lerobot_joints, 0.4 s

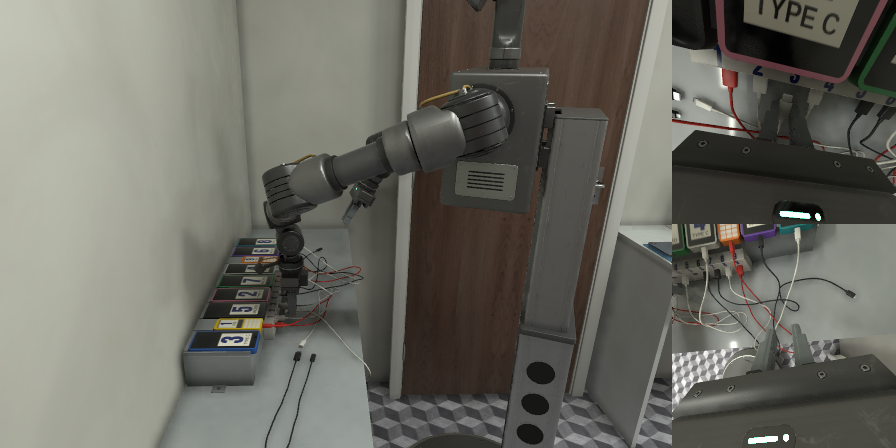R joints 60 49 -80 117 -56 -38 -71, 508 -226 984, 44 25 -86, 50 -87 0, 22. L joints 68 12 -107 69 -62 -12 -9, 521 134 838, 0 0 -100, 41 -91 0, 15. Torso joints 896. Base. Camera -43 1133 1502, 37 -86 -34, -92 -40 0
{"right_j1.pos": 59.8, "right_j2.pos": 49.1, "right_j3.pos": -79.9, "right_j4.pos": 116.9, "right_j5.pos": -55.8, "right_j6.pos": -37.7, "right_j7.pos": -70.8, "right_grip.pos": 20, "left_j1.pos": 68.4, "left_j2.pos": 12.1, "left_j3.pos": -107.2, "left_j4.pos": 68.8, "left_j5.pos": -62.2, "left_j6.pos": -12.0, "left_j7.pos": -9.1, "left_grip.pos": 13, "t1.pos": 896.0, "forward.pos": 0.0, "left.pos": 0.0, "turn_left.pos": 0.0}

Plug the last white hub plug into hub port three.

{"right_j1.pos": 59.8, "right_j2.pos": 49.1, "right_j3.pos": -79.9, "right_j4.pos": 116.9, "right_j5.pos": -55.8, "right_j6.pos": -37.7, "right_j7.pos": -70.8, "right_grip.pos": 20, "left_j1.pos": 68.4, "left_j2.pos": 12.1, "left_j3.pos": -107.2, "left_j4.pos": 68.8, "left_j5.pos": -62.2, "left_j6.pos": -12.0, "left_j7.pos": -9.1, "left_grip.pos": 0, "t1.pos": 896.0, "forward.pos": -0.1, "left.pos": 0.0, "turn_left.pos": 0.0}
